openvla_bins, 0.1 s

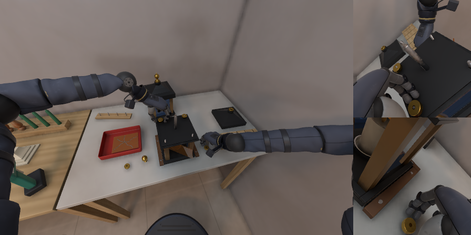R 164 163 651, 1 68 73, -46 -65 61, 34, tips 15 22 124, 24 71 125, 6 71 125, -10 40 66, -21 39 59. L -78 9 572, 0 71 70, -99 10 -10, 31, tips 16 -24 125, 24 -70 125, 6 -70 126, -10 -40 66, -21 -39 60. Base. Head 0 45. Camera 590, 0 -71 -70

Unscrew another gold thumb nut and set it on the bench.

128 128 128 128 128 128 92 128 128 127 128 128 128 128 128 128 128 128 128 128 128 128 128 128 128 128 156 156 81 128 128 128 128 128 128 128 128 128 128 128 128 128 128 128 128 128 128 128 128
